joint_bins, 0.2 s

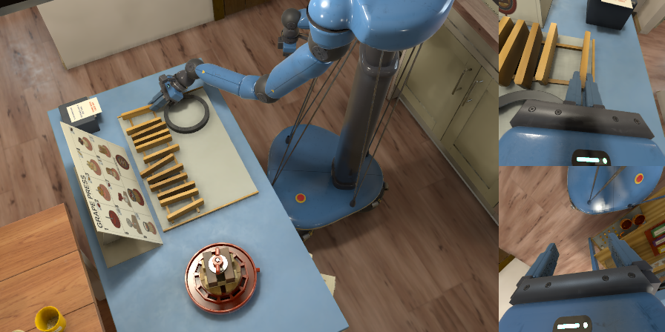R joints 0 -43 132 0 -89 0, 176 -215 789, 0 0 -100, 0 100 0, 94. L joints -28 24 58 -53 -56 -105, 679 69 820, 74 36 -57, 44 -90 0, 10. Torso joints 682. Base. Camera 207 1213 2355, 5 -51 -86, -100 -7 -2

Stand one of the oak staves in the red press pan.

128 128 128 128 128 128 255 128 126 137 131 123 124 0 128 128 128 128
